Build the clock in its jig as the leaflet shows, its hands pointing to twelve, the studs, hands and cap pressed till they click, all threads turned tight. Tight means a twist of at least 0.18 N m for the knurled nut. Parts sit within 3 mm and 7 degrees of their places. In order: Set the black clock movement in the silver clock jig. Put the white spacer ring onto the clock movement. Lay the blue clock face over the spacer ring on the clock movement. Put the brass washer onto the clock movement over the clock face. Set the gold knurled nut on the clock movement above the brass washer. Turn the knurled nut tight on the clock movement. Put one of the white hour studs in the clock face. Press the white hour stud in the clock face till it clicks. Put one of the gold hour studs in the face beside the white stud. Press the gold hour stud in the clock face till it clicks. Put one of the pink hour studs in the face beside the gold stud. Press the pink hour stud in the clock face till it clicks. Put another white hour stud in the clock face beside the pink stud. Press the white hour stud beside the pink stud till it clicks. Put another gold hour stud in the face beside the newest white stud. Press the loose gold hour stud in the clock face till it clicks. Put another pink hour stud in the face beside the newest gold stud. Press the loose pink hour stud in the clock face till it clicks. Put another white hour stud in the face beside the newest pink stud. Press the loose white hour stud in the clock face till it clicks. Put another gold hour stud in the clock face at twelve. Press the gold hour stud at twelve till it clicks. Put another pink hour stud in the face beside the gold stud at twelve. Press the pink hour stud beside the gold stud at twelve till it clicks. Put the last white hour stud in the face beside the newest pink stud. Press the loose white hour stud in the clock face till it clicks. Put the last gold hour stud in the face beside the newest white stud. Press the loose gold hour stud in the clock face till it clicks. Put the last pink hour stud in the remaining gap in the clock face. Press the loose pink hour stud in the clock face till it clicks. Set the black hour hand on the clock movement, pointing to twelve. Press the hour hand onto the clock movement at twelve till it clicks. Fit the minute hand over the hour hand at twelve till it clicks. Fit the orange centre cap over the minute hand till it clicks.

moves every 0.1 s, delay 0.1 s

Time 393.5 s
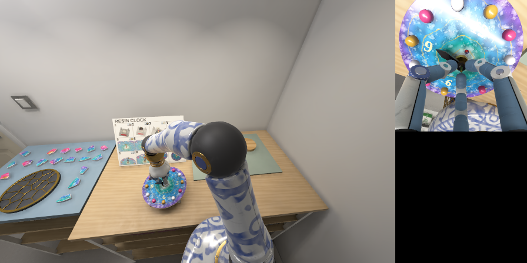C540 R457650339500600500600500507016t500484646i514508647m486508647e508544293

R501500500500463500500t500496500i503502500
R501500500500455500500
R500500500500453500500
R500500500500452500500
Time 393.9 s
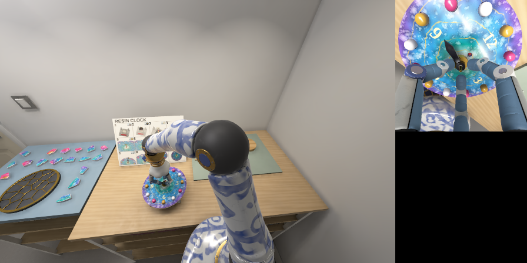C540 R457650339500600500582500557023t500480646i517510647m483510647e509544295

R500500500500456500500
R500499500500473500500
R500500500500490500500
R500500500
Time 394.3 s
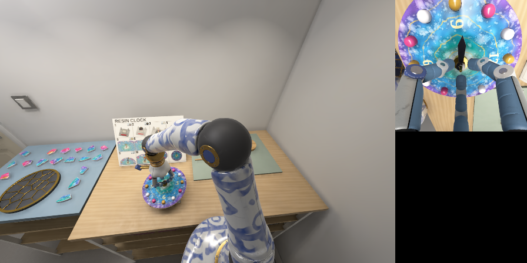C540 R457650339500600500544500590023t500480646i517510647m483510647e511544296

hold
hold
R500502500500502500500
R500504500500503500500
R500505499500504500500
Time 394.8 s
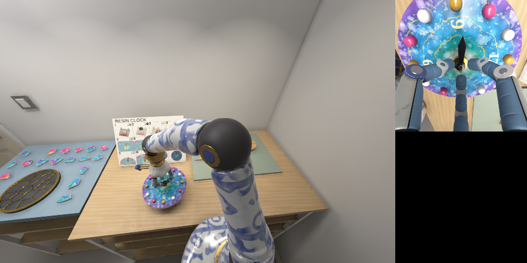C540 R457650339500600500545500589023t500480646i517510647m483510647e511544297

R500505499500504500500
hold
hold
hold
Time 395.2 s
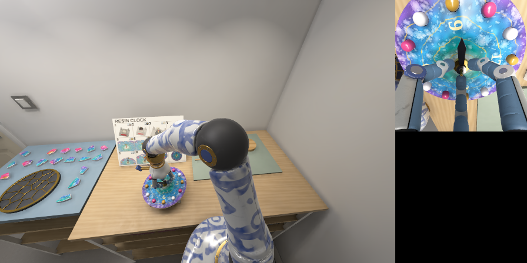C540 R457652339500600500549500587023t500480646i517510647m483510647e510545297

Rt500504500i496497500m505497500
hold
Rt500505500i495497500m505497500
Rt500504500i495497499m505497499
Rt500504500i495497500m501499499
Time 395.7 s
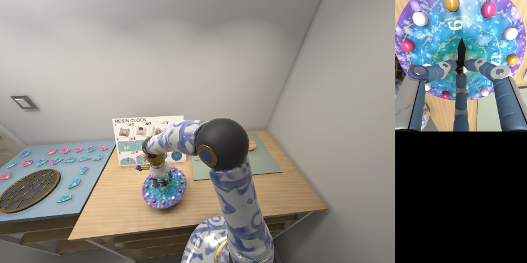C540 R457652339500600500549500587015t500484646i514508647m487508647e510545297

Rt500501500i498499499m503498499
Rt500503498i495497497m507496496
hold
Rm506497497
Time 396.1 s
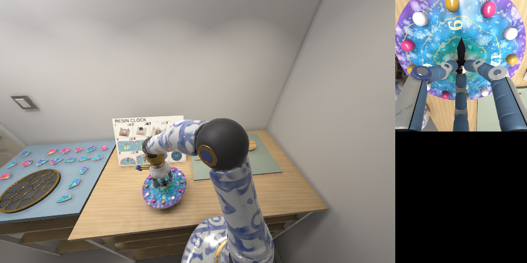C540 R457652339500600500549500587012t500486647i512507647m488507647e510545297

Ri496498498
R500500500
hold
hold
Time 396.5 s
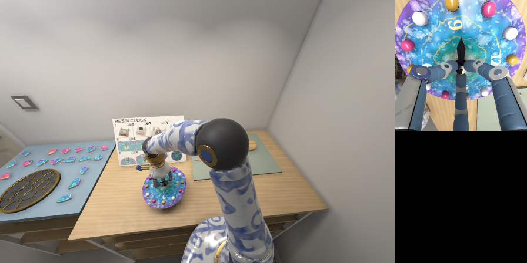C540 R457652339500600500549500587012t500486646i512507647m488507647e510545297

R500500500500520500500
R500500500500540500500
R500500500500549500500i495497498
R500499500500550500500i494497497m506496497
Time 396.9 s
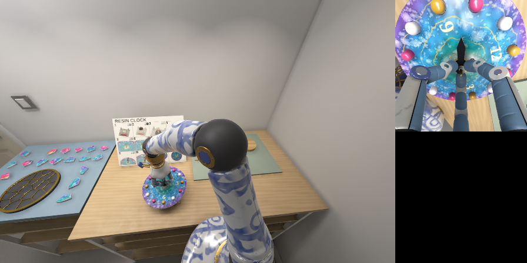C540 R457652339500600500571500570012t500486646i512507647m488507647e509545296

R500499500500550500500t500504498
R500500500500549500500
R500500500500549500500
R500500500500546500500
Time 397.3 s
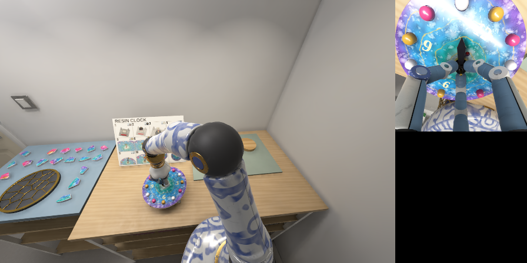C540 R457652339500600500600500505011t500486646i512507646m488506647e507544294

R500500500501529500500
hold
R500500500500502500500
hold
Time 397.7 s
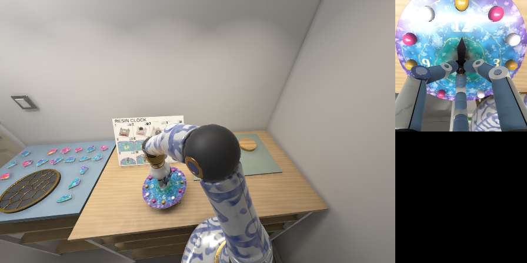C540 R457652339500600500592500461011t500486646i512507646m488506647e505544292

Rt500503499i496497498m505498498
Rt500501499i499499499m502499499
Rt500499500i501500500m499500500
Rt500499500i501501500m499500500
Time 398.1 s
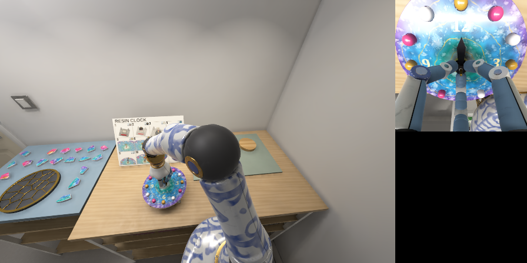C540 R457652339500600500592500461012t500486646i512507647m488507647e505544292

Rt500498500i501501500m498501500
Rt500497500i502501500m498501500
Rt500498500i502501500
Ri502501500m498502500
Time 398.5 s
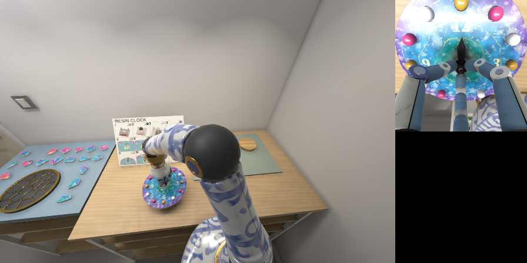C540 R457652339500600500592500461016t500483646i514508647m486508647e505544292

R500499500i502501500
R500496500
R500494500
R501493500t500499501
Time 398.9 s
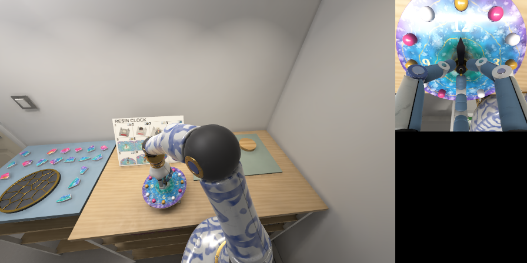C540 R457652339500600500592500461020t500482646i516509647m484509647e505544292

R501493500500497500500
R500495500500481500500
R499498500500463500500
R500500500500455500500
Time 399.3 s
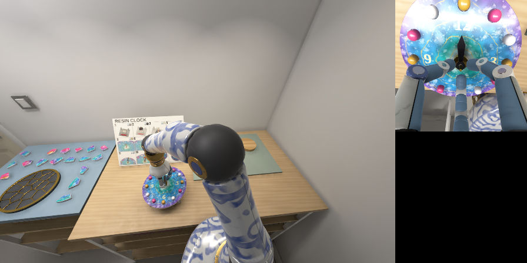C540 R457649339500600500596500472021t500481647i516509647m484510647e507544291

R501500500500453500500
R500500500500453500500e507500508
R500500500500456500500
R500499500500472500500
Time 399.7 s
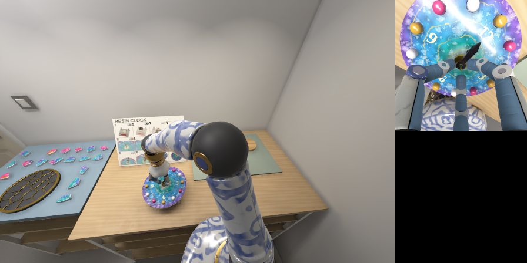C540 R457649339500600500592500539021t500481647i516509647m484510647e509544294

R500499500
hold
Rt500504500i497499500m503498500
R500500500500500500500t500506500i495498500m505497500
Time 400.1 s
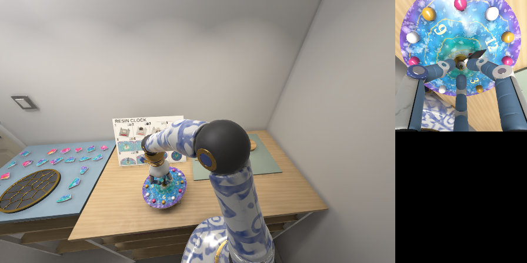C540 R457649339500600500580500560021t500481647i516509647m484510647e510544294

Rt500506500i495497500m505497500
Rt500506500i495497500m506497500
Rt500506500i495497500m506497500
Rt500506499i495497499m506496499
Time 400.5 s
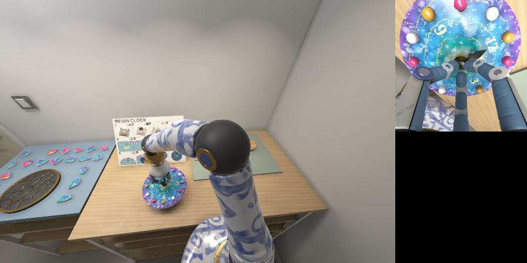C540 R457649339500600500580500560009t500488647i511507647m489507647e510544294

Rt500506499i495497499m506496499
Rt500501499i495497500m502499499
Rt500503498i497498498m505497497
hold
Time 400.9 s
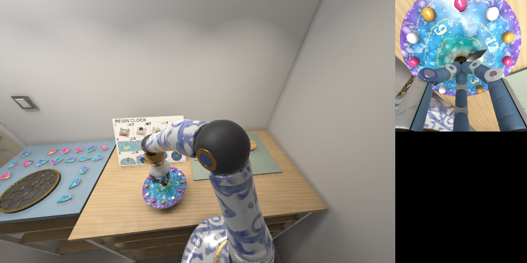C540 R457649339500600500580500560001t500492647i507504648m493505648e510544294

Rm504497497
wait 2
R500501500
R500502500
R500502500
R500503500
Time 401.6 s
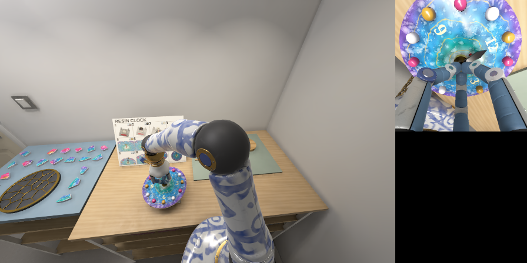C540 R457650339500600500580500560000t500492647i507504646m493505647e510544295

R500503500
R500503500
R500503500
hold
